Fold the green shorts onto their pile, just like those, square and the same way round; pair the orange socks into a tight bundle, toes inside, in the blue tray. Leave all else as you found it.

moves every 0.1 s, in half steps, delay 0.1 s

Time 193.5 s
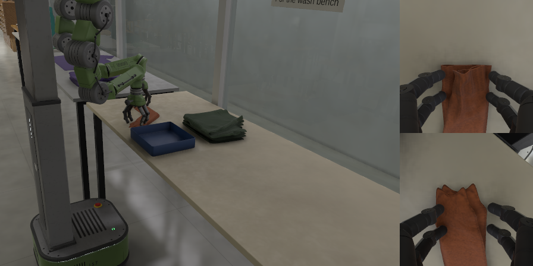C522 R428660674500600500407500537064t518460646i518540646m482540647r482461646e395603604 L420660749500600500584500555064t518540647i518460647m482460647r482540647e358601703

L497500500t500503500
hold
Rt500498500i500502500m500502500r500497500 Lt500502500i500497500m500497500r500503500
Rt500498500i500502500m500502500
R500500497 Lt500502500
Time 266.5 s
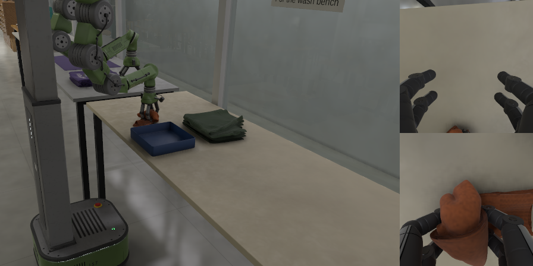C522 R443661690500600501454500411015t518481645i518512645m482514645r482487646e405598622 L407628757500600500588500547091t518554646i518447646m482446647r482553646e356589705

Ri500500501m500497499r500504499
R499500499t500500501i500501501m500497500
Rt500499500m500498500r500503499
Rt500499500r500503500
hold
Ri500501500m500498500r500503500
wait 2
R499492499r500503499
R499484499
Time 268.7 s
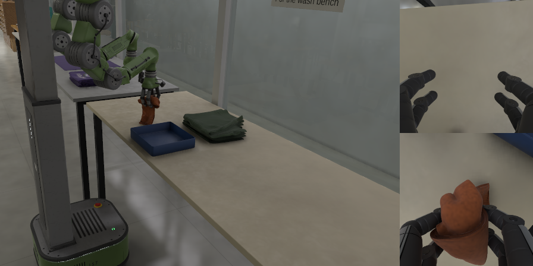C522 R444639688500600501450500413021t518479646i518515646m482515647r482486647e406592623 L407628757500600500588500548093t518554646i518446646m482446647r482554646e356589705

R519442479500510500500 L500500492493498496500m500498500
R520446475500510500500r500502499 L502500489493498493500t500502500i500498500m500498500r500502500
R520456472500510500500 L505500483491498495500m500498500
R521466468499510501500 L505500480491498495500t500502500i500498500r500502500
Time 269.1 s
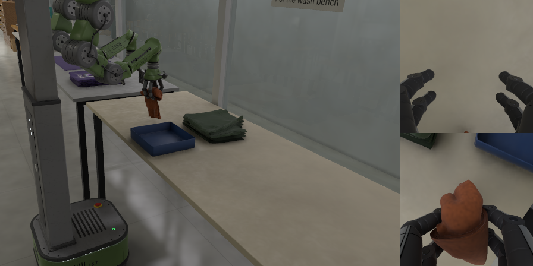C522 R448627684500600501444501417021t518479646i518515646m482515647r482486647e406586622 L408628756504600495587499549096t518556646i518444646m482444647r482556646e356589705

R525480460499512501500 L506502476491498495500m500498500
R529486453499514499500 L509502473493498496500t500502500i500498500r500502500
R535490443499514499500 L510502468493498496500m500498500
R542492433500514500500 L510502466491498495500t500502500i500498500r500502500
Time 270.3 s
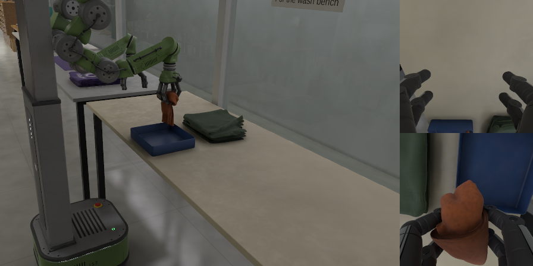C522 R472622649500600501424500435021t518479646i518515646m482515647r482486647e406581614 L416630734514597479585500553107t518561646i518439647m482439647r482561647e352593700

R502500491499502499500e506512503 L500500494499500499500t500501500i500499500m500499500r500501500
R511502475499506499500 L505502480497498497500
R521506459500508500500 L510502466494498497500t500501500i500498500m500498500r500502500
R523510453500510500500 L513502458493498496500
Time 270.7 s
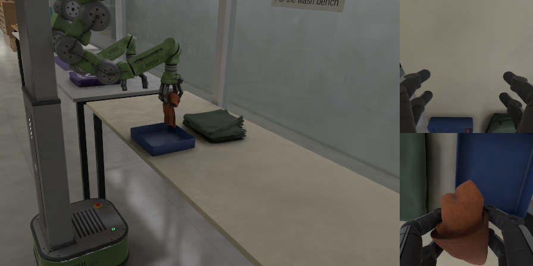C522 R474622645500600501422500437021t518479646i518515646m482515647r482486647e407583614 L417630731515596477584499554108t518562646i518438647m482438647r482562647e351595699

R522510455499508499500 L513502458493498496500t500501500
R520510456499508499500 L511504461
R518510462500508500500 L510504466496500496500t500501500i500499500m500499500r500501500
R514510467500508500500 L508502470496500496500
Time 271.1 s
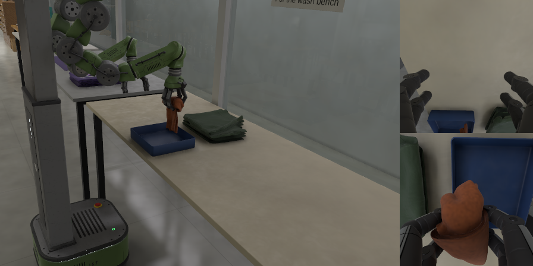C522 R479625636500600500418500442021t518479646i518515646m482515647r482486647e408584614 L420631723517595474584500555111t518564646i518437647m482437647r482563647e350598697

R511508473 L507500474496498496500
R505504486 L504500487
hold
hold
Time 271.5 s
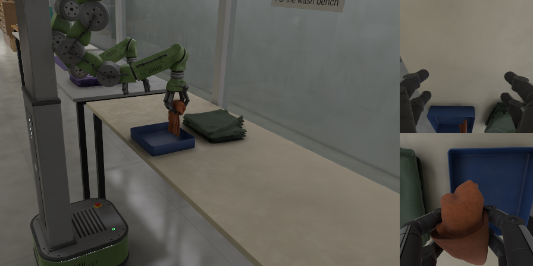C522 R481627631500600501417500444021t518479646i518515646m482515647r482486647e409585613 L421632718519594472583499555112t518564646i518436647m482436647r482564647e349600696

hold
hold
R499500499500502500500 Le494464495
R497500500 Le494464495
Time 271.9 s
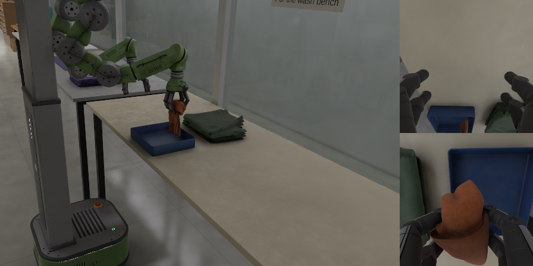C522 R481627631500600500417500444021t518479646i518515646m482515647r482486647e409585613 L421632718519594472583499555112t518564646i518436647m482436647r482564647e349600696

L497500500
R497498500
Le493464496
Le493462496
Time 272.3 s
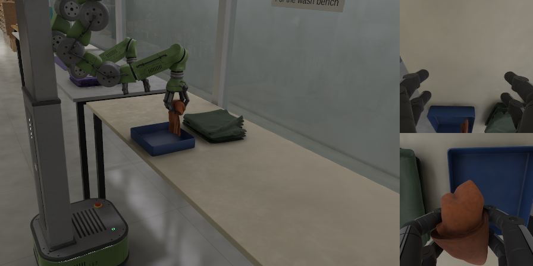C522 R481627631500600500416500445021t518479646i518515646m482515647r482486647e409585613 L421632719519594472583499555112t518564646i518436647m482436647r482564647e349600696

hold
hold
hold
hold
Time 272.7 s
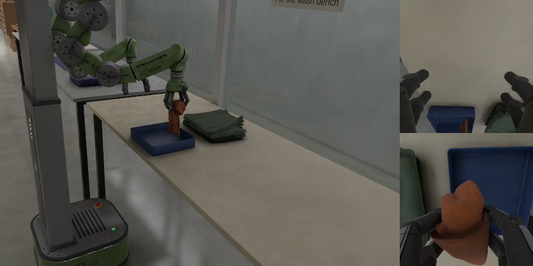C522 R481627631500600500416500445021t518479646i518515646m482515647r482486647e409585613 L421632719519594472583499555112t518564646i518436647m482436647r482564647e349600696

hold
hold
hold
hold
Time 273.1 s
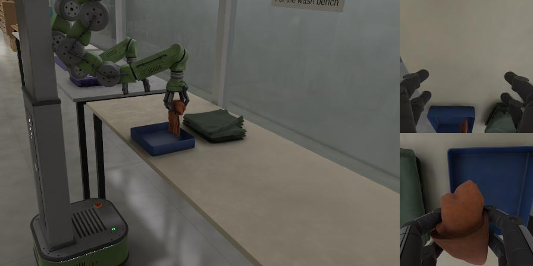C522 R481627631500600500416500445021t518479646i518515646m482515647r482486647e409585613 L421632719519594472583499555112t518564646i518436647m482436647r482564647e349600696

hold
hold
hold
hold
hold
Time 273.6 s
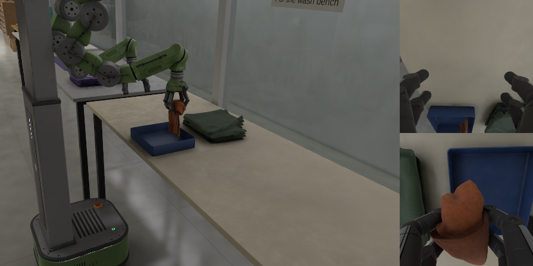C522 R481627631500600500416500445021t518479646i518515646m482515647r482486647e409585613 L421632719519594472583499555112t518564646i518436647m482436647r482564647e349600696

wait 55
Re504516501 Le500498500
hold
R499498499
R490498493
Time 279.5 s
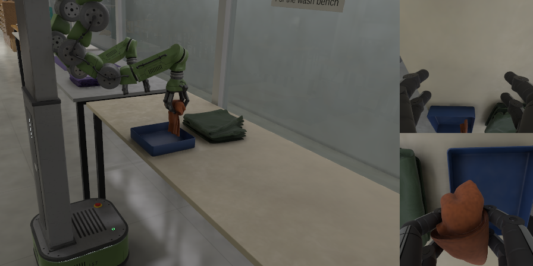C522 R481627631500600500416500445021t518479646i518515646m482515647r482486647e410587613 L421632719519594472583500555112t518564646i518436647m482436647r482564647e349599696

R482498487
R475500483
R474502482
R472504480
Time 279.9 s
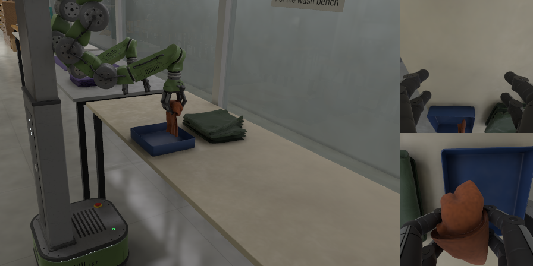C522 R477627629500600500416500445021t518479646i518515646m482515647r482486647e406587612 L421632719519594472583500555112t518564646i518436647m482436647r482564647e349599696

R472504480 L499498499
R474506482
R475508483
R477510484
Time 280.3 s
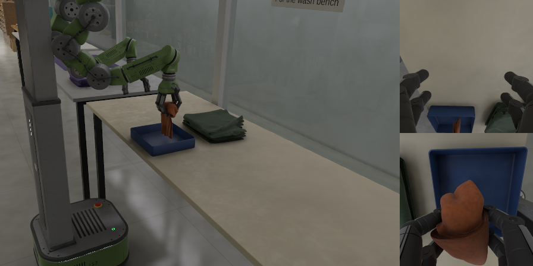C522 R472628625500600500416500445021t518479646i518515646m482515647r482486647e400588611 L421632718519594472583500555112t518564646i518436647m482436647r482564647e349599696

R499498499500500500500
hold
hold
hold
